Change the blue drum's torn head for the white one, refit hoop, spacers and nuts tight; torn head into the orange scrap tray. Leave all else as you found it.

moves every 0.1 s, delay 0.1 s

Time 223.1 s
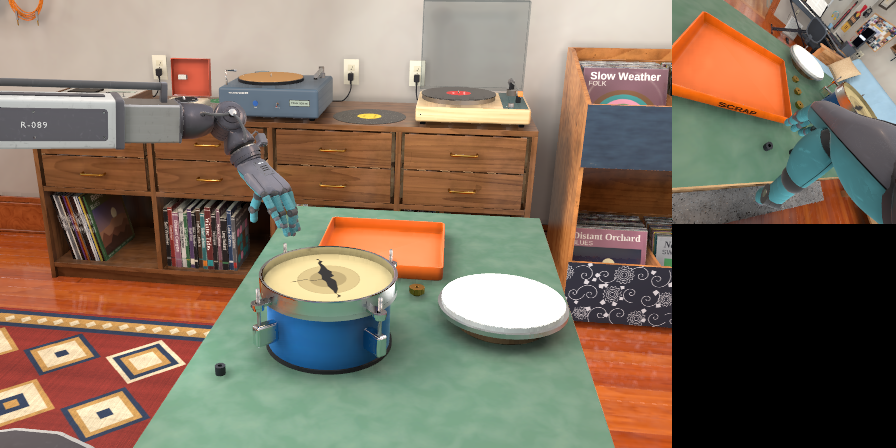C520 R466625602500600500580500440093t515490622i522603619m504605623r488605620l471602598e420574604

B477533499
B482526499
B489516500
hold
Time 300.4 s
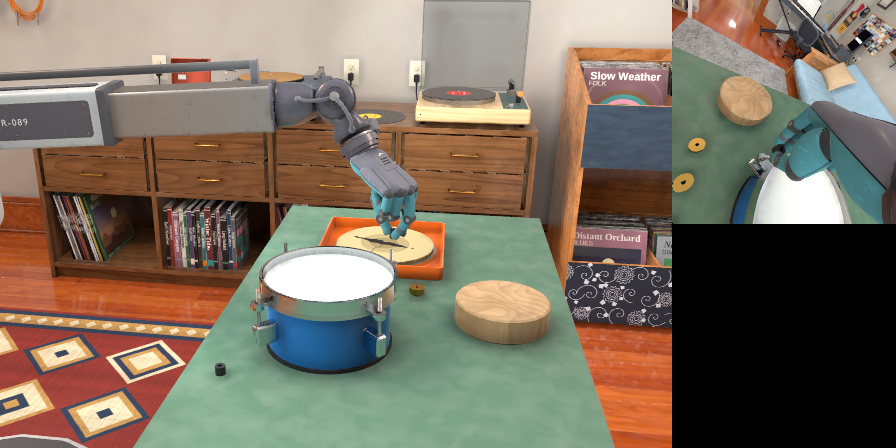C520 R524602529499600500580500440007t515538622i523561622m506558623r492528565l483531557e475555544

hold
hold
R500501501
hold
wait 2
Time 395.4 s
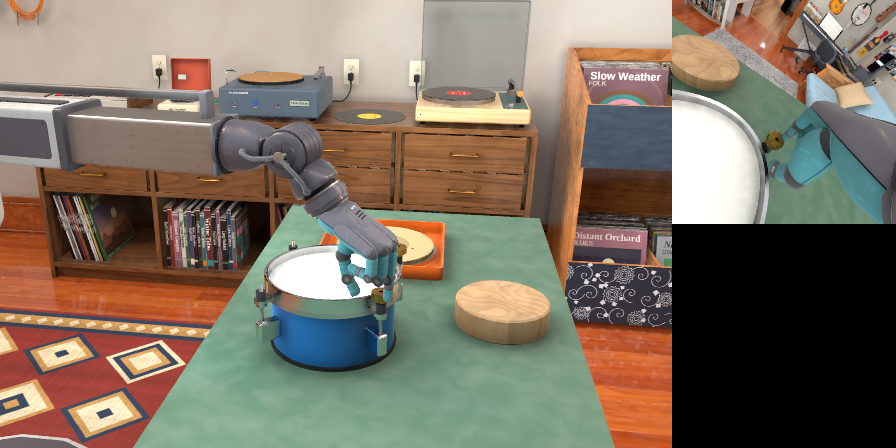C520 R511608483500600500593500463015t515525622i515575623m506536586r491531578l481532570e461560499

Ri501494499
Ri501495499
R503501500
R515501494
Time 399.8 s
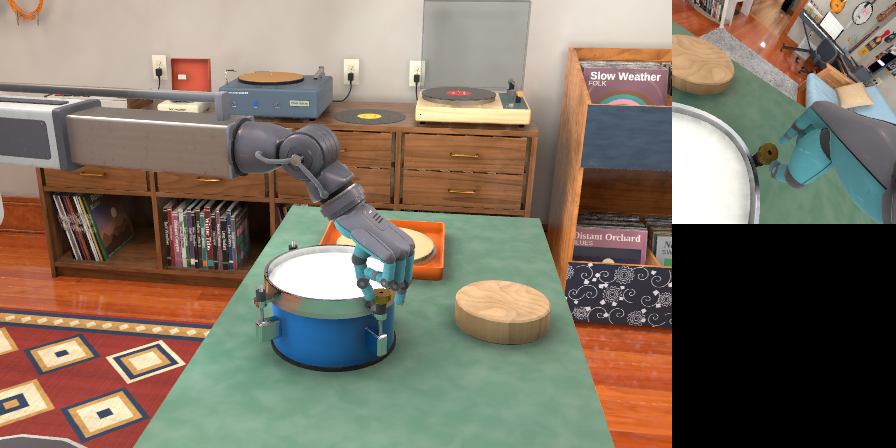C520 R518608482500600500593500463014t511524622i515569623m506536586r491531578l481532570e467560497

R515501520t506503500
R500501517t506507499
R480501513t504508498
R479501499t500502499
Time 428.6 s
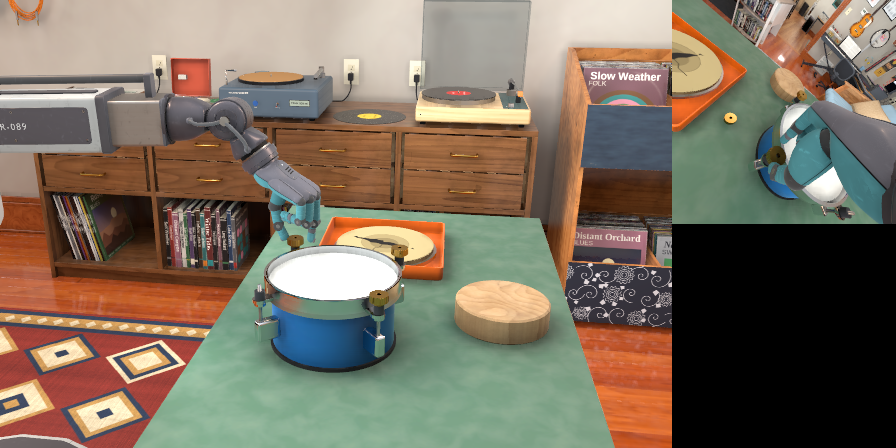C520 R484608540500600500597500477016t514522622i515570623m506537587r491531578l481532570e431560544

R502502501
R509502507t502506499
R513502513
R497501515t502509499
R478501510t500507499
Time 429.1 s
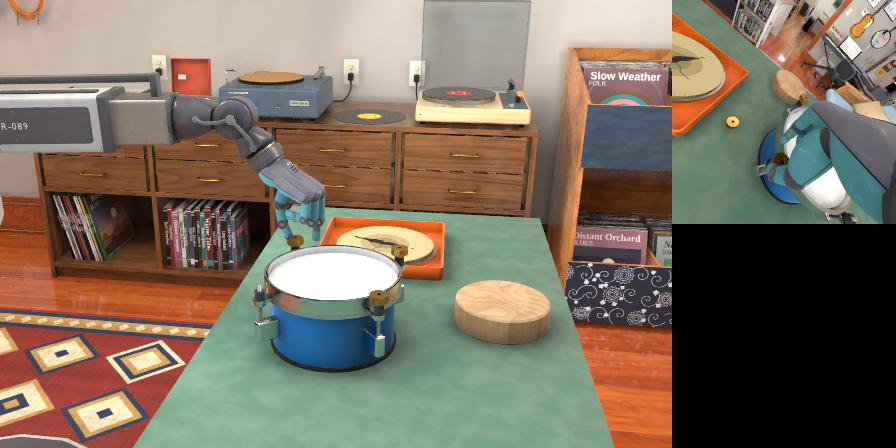C520 R487608543500600500597500477016t516523622i515570623m506537587r491531578l481532570e434561547

R480501495t499500500
R493502481t498497500
R493502477
R488501479
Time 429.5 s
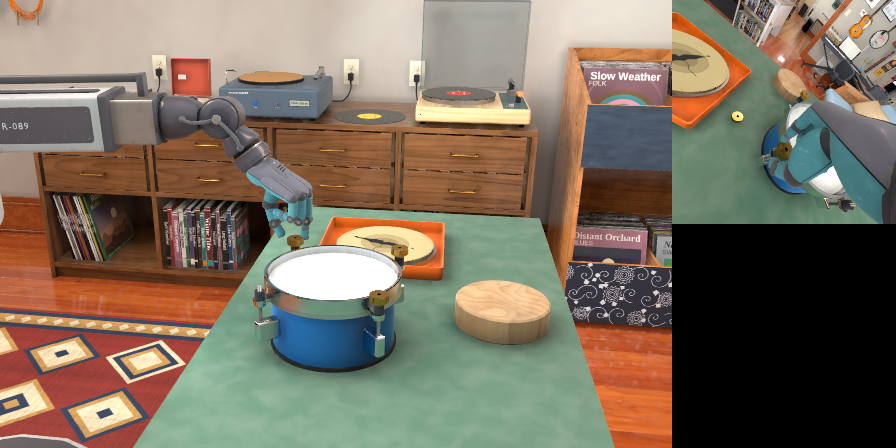C520 R481608542501600500597500477013t516527622i516573623m506537587r491531578l481532570e427561546

R503501484i500495499
R523502490i500495499
R521502505i500499500
R506501518t500497500i500503500
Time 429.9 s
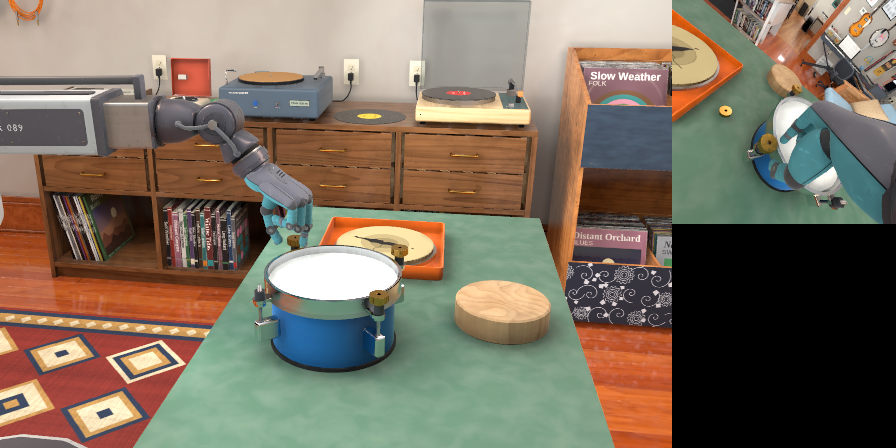C520 R483609535500600500597500477013t515525622i515569623m506537587r491531578l481532570e430561540

R496500516i500504500
R495499506t504499500i500503500
R497492501t502500500
R500483502
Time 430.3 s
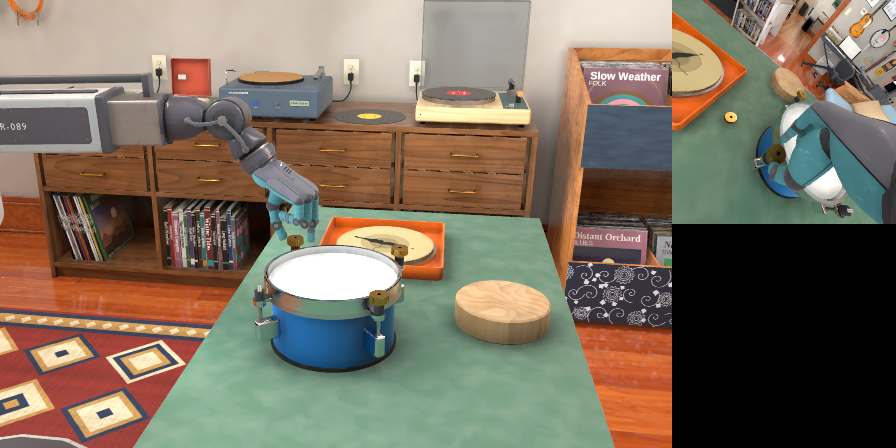C520 R483608540500600500597500477018t515522622i515572623m506537587r491531578l481532570e430560544

R510477509500499500500
R521477517500498500500
R531496525500497500500
R537520530500497500500
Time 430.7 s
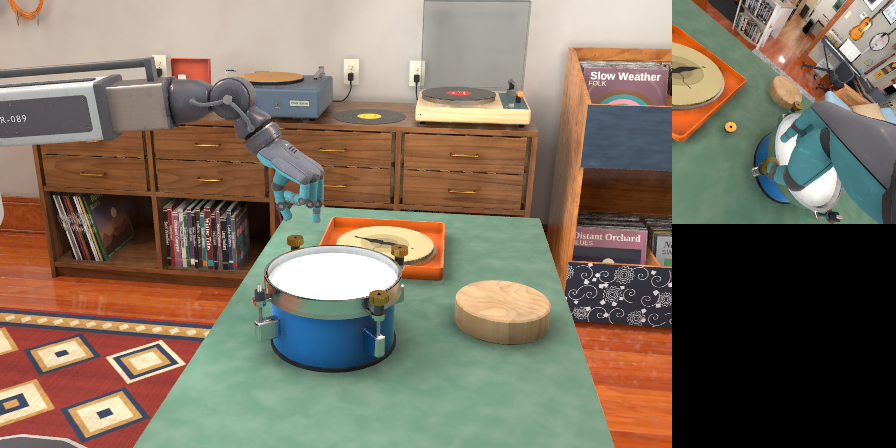C520 R487599544500600500598500478018t515522622i515573623m506537587r491531578l481532570e434553547

R535539530500496500500
R530548526500496500500
R523551519501497500500
R517549514501497499500
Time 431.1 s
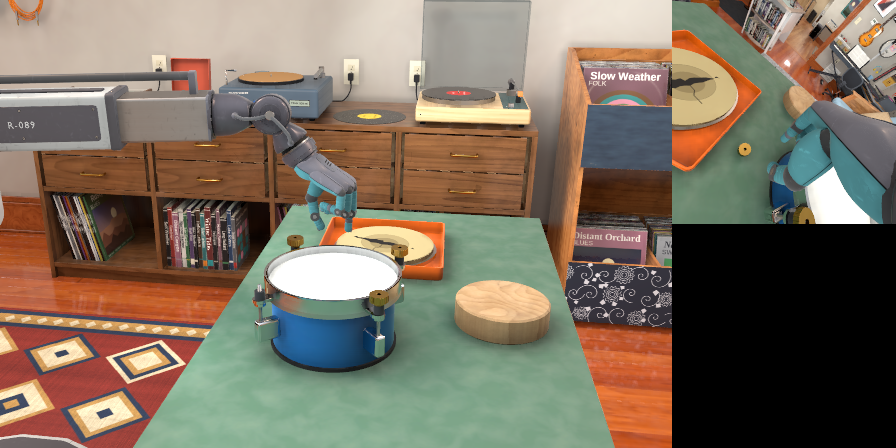C520 R501612556499600500599501484018t515522622i515573623m506537587r491531578l481532570e448563556

R510540508500498499500
R505529505
R502516502
hold
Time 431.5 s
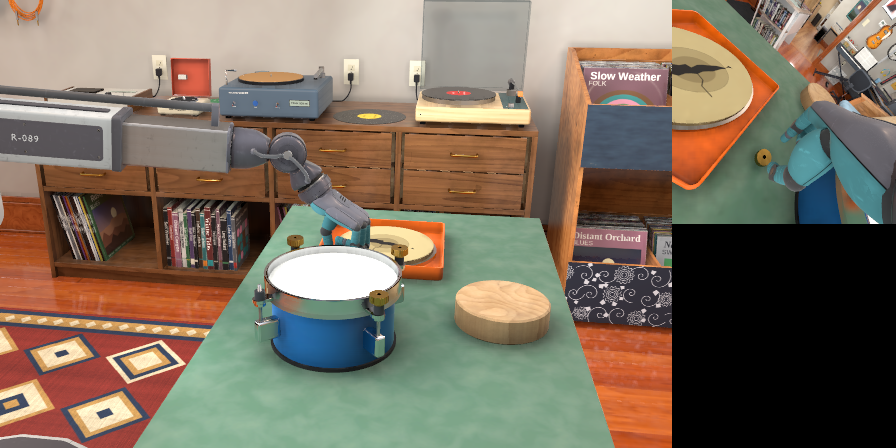C520 R506628560500600500599500486018t515522622i515573623m506537587r491531578l481532570e453577559

R500501500500499500500
R500501500
hold
R500502499
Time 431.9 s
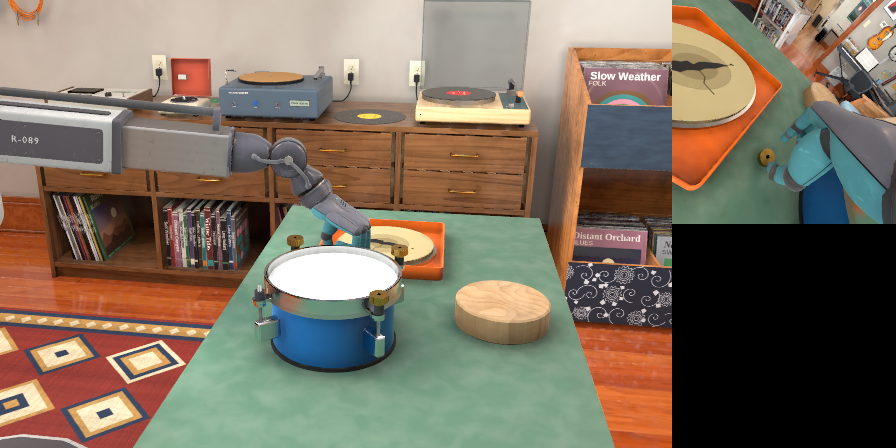C520 R506630561500600500599500487018t515522622i515573623m506537587r491531578l481532570e453578559

R500507500
R500513500
R500518500
R500521500
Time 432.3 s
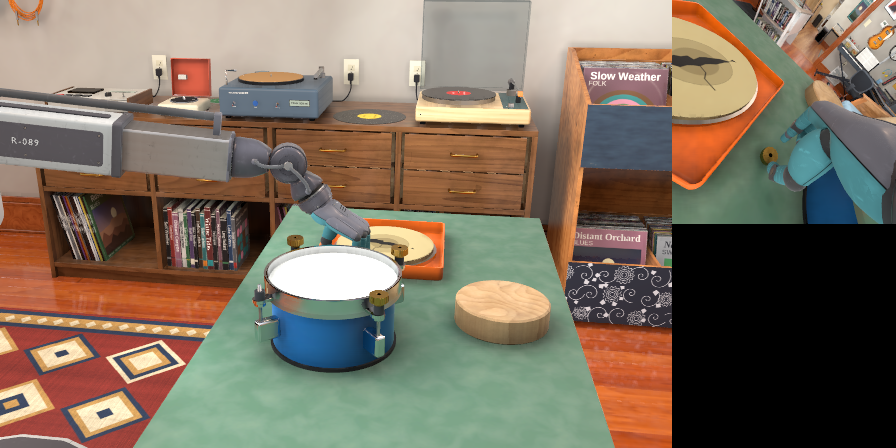C520 R506633561500600500599500487018t515522622i515573623m506537587r491531578l481532570e453581559

R500519500
R500515500
hold
R500503500
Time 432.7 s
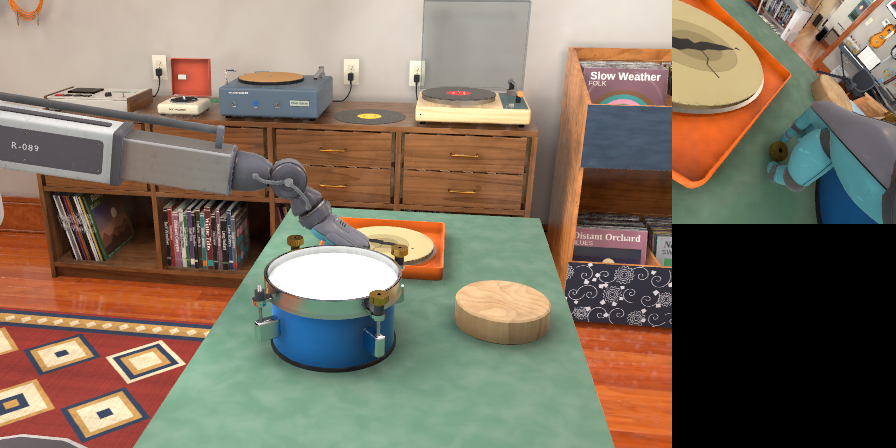C520 R506640561500600500599500487018t515522622i515573623m506537587r491531578l481532570e453587559

Rt499502500i500493499
Rt500505500i501490499
Ri501492499
Rt500505500i500498500
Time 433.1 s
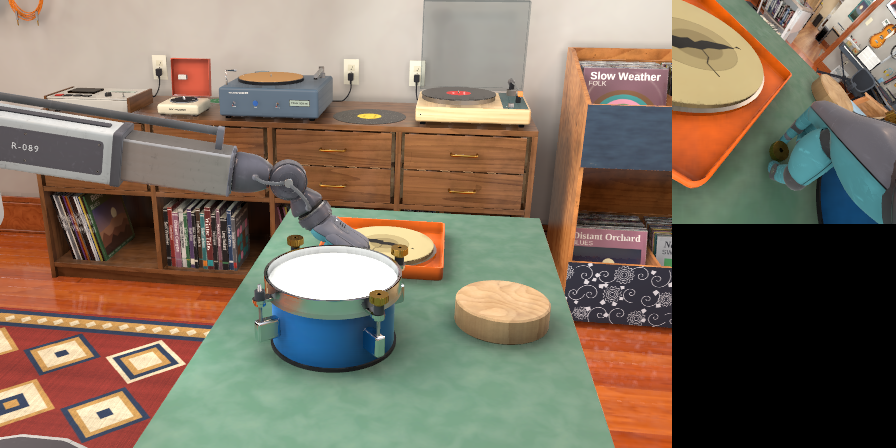C520 R506640561500600500599500487012t515524622i516566623m506537587r491531578l481532570e453587559

Rt500499500i500504500
Rt500505499i500498500m501499499l501500500
Rt501510497i501491498m501498496r501499496l502500497
Rt501516495i502485497l502499496
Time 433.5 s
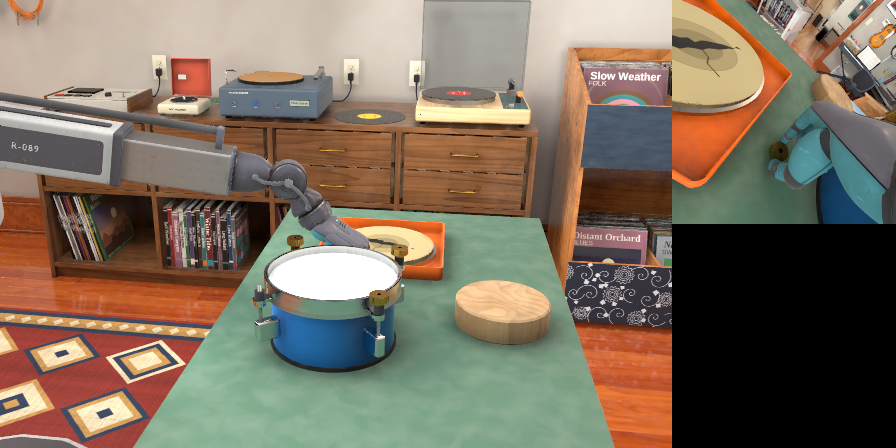C520 R506640561500600500599500487010t515527622i516566623m506536586r491531578l482532570e453587559

Rt501514496m500498496r501499496
Rm500498496r500499496l502499496
Rm500498496r500499496l501500496
Rm500499496r500499496l501500496
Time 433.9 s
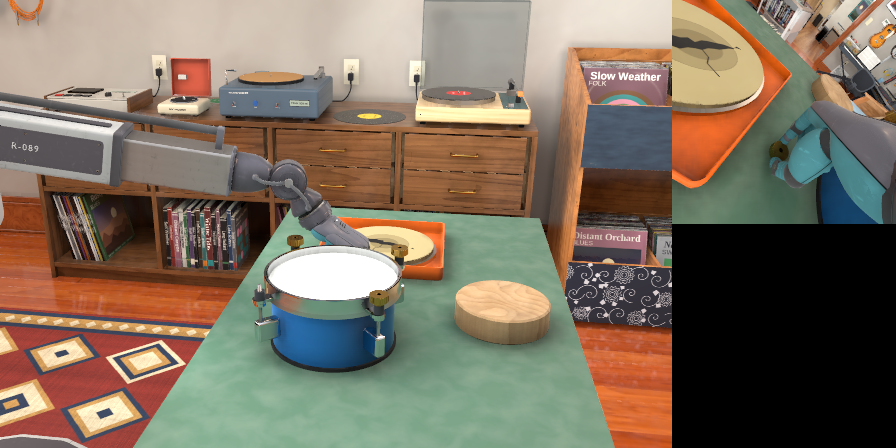C520 R506640561500600500599500487006t515529621i516565623m507534581r492530573l483531565e453587559

Rm500499496r500499496l501500496
R500500500m500499496r500499496l501500496
R500492500m500499496r500499496
R500482499m500499496r500499496l500500497
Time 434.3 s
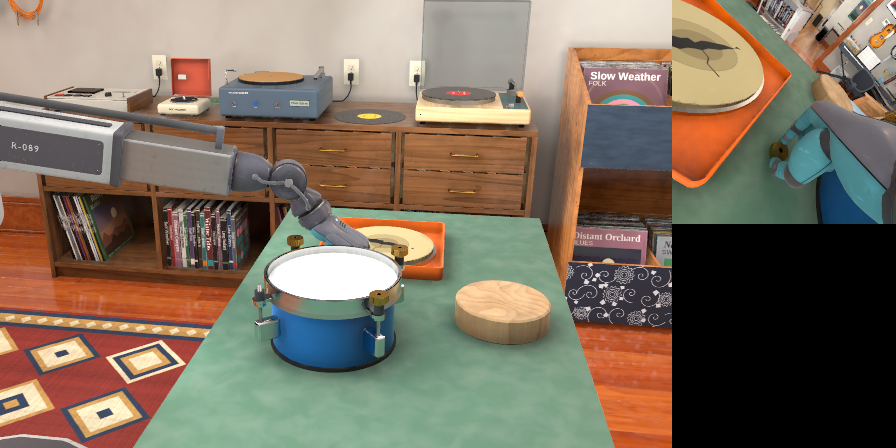C520 R506640561500600500599500487005t515529621i516565623m507532577r492529569l484531560e453587559

R499471497500498500500m500499496r500500496
R497463494500496500500
R494454487500495500500m500500497r500500497
R491450480501495500500
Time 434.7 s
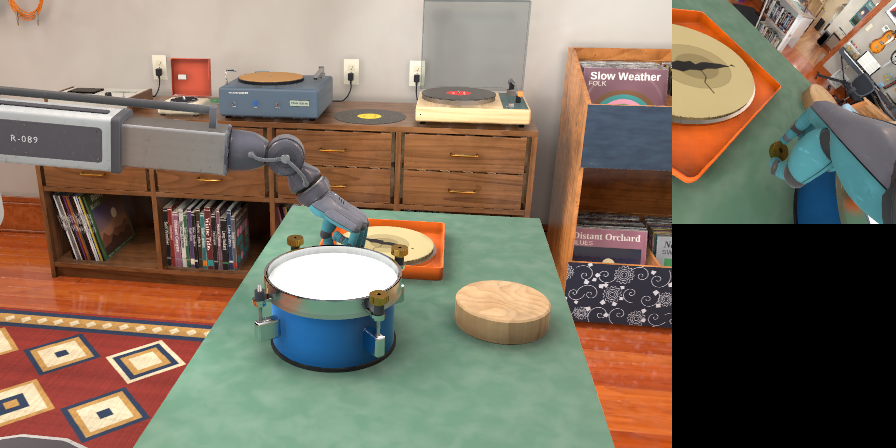C520 R505625559500600500600500491005t515529621i516565623m507532572r492529565l483531557e452577558

R487450474501494500500
R484454469500493500500
R481459463500493500500
R479465459500493500500
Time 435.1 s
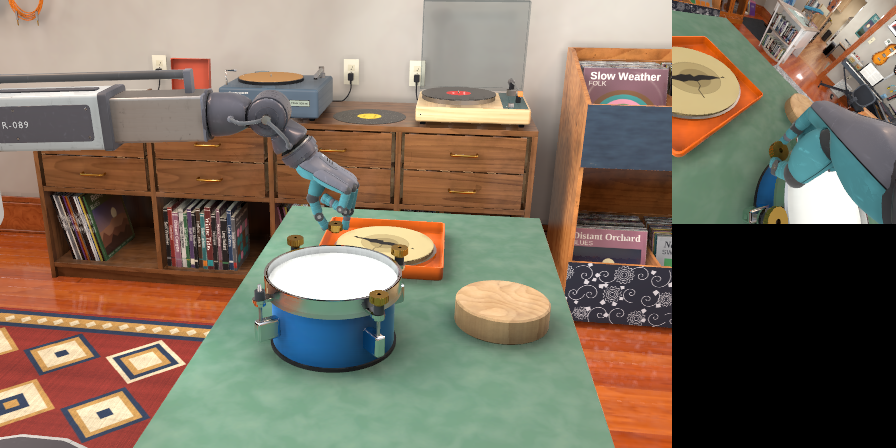C520 R499604547500600500600500500005t515529621i516565623m507532571r492528565l483531557e447559546

R476471455500493500500
R475477452500493500500
R474484450500493501500
R473491449500493501500
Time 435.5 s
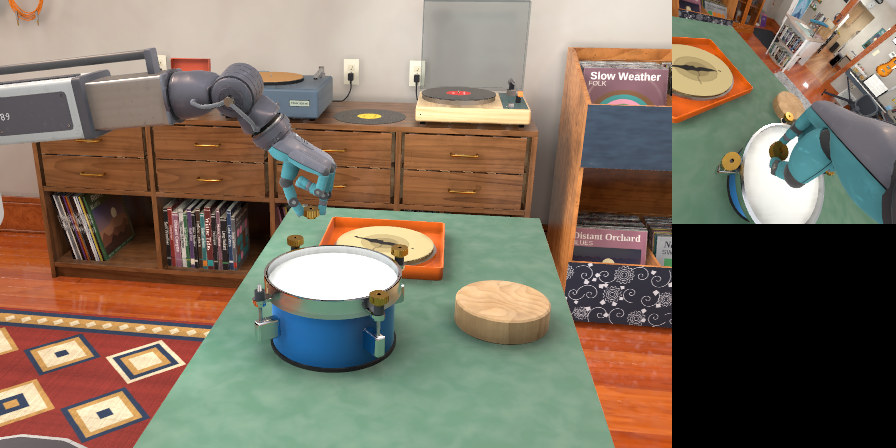C520 R489592527501600500599499511005t515529621i516565623m507532571r492528565l483531557e438548528

R473499448500493500500
R474507448500494500500
R477515455500495501500
R480519463500496501500
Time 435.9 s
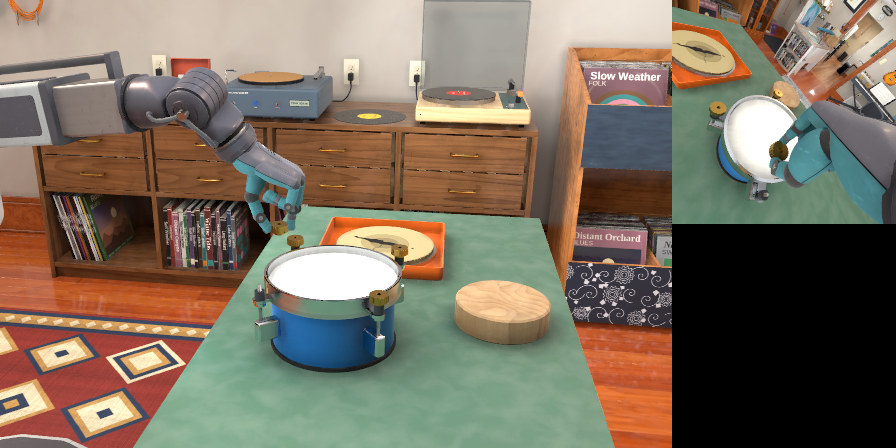C520 R477592505501600501598499520005t515529621i516565623m507532571r492528565l483531557e428547508

R486521474500497500500
R492519484499498500500
R497512494
hold
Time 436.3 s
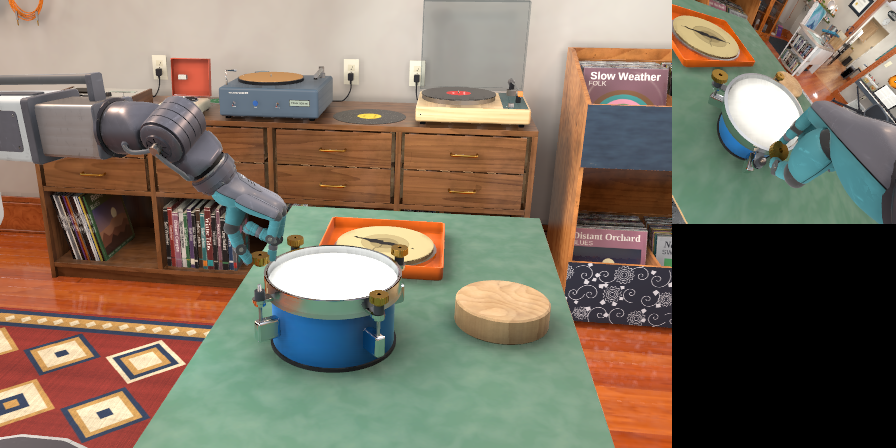C520 R472600495500600500597500525005t515529621i516565623m507532571r492528565l483531557e423553497

hold
hold
R501502500
R500504500
R500506500
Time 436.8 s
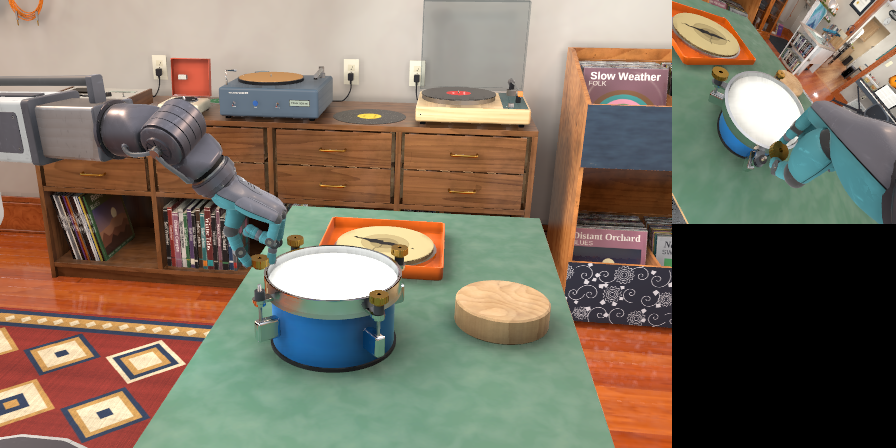C520 R472601495500600500597500525005t515529621i516565623m507532571r492528565l483531557e423554496

R500506500
R500506501
R500507501
R500507500
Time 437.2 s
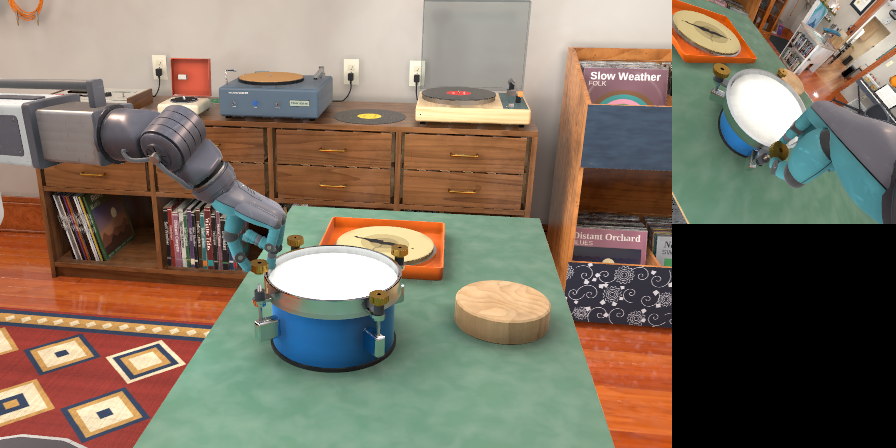C520 R471603495500600500597500525005t515529621i516565623m507532571r492528565l483531557e423556497

R500506500
R500506500
R500507501
R500507501
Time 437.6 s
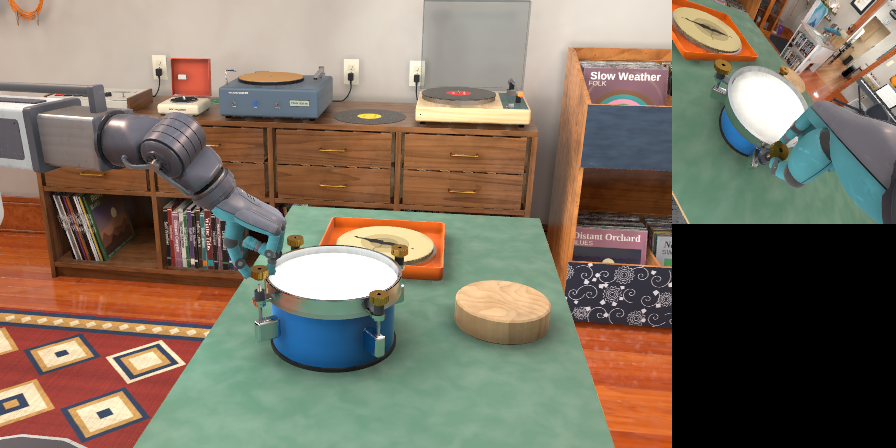C520 R471605495500600500597500525005t515529621i516565623m507532571r492528565l483531557e423558497

R500507500
R500507500
R500507500
R501505500
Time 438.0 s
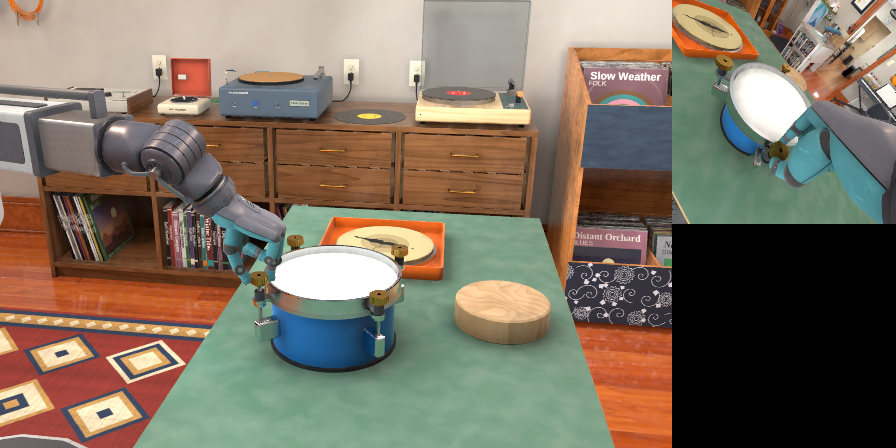C520 R471608495500600500597500525005t515529621i516565623m507532571r492528565l483531557e423560497

R501503500
hold
hold
R500501500500521500500
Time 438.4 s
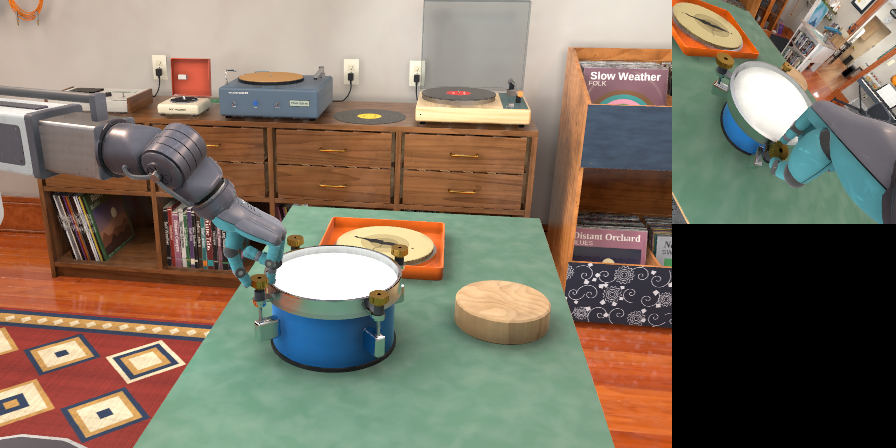C520 R471609495500600500597500525005t515529621i516565623m507532571r492528565l483531557e423561497

R500501500500542501500
R499501500499551501500
R500500500499549500500t502510497i501490498m500500499
R500500500499531499500t501503499i500496499r500500499
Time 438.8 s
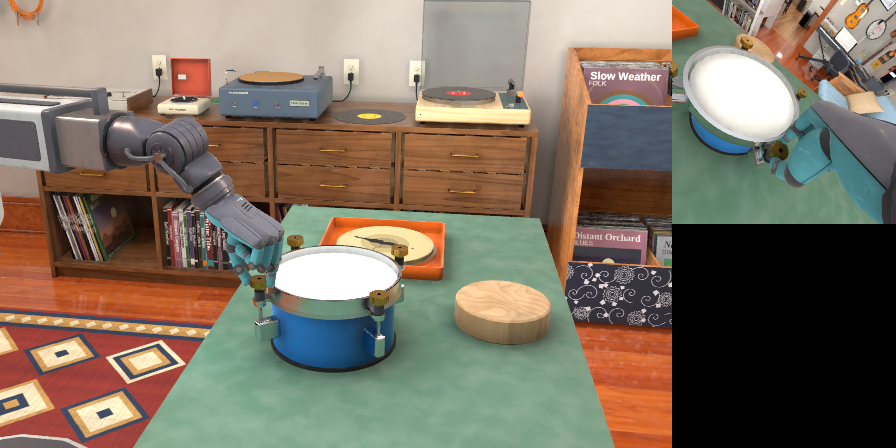C520 R471609495499600501595501468005t515529621i516565623m507532571r492528565l483531557e421561508

R500500500499512500500t500499500i500501500m500500501r500500501
Rm500500501r499500500
Rt500499500i500501500r500500499
Ri500501500r500500499
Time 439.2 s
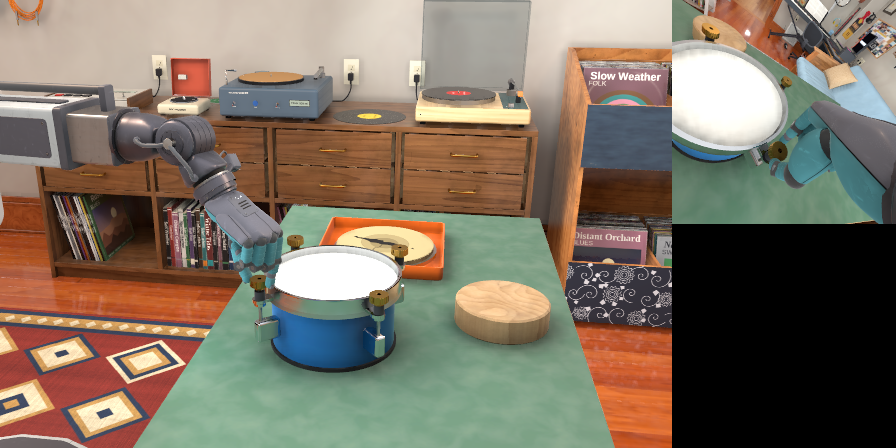C520 R471608495500600500587500450008t515527622i516566623m507532571r492528565l483531557e421561514

Rt500499500
R500499501
R500497502
R498498502
R494501501
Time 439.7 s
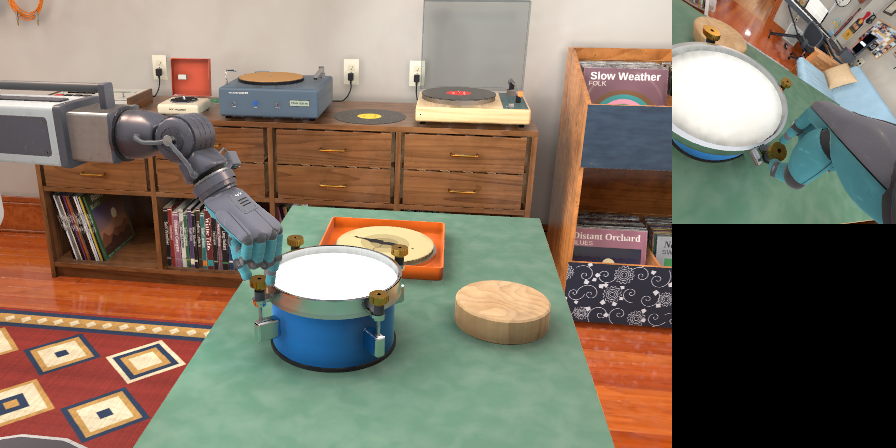C520 R471607495500600500587500450009t515526622i516568623m507532571r492528565l483531557e421560515

R487502497
R483501492
R499501485500500500500i500493500
R518502484i501491499
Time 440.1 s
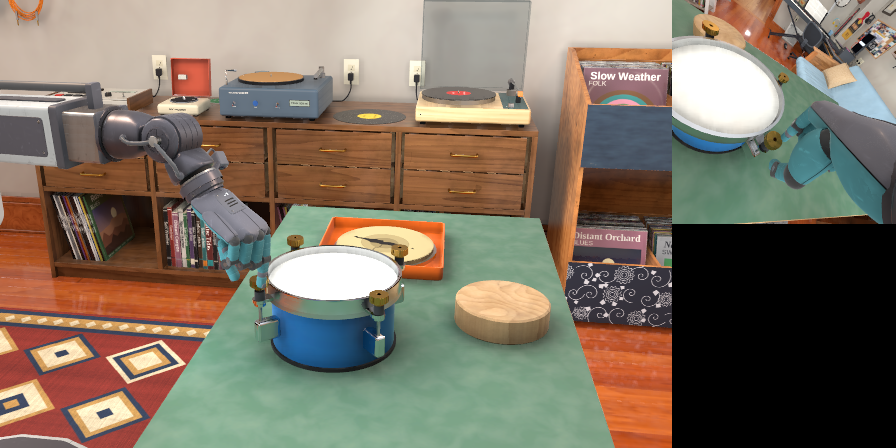C520 R466607493500600500587500451011t515526622i516572623m507532571r492528565l483531557e417560514

R521502499i500497500m500501503r500500503l500500502
R513502516i499501500m500502506r499501505l500500508
R514501520t501500500i499503500m500501506
R517502517t506502500r499501503
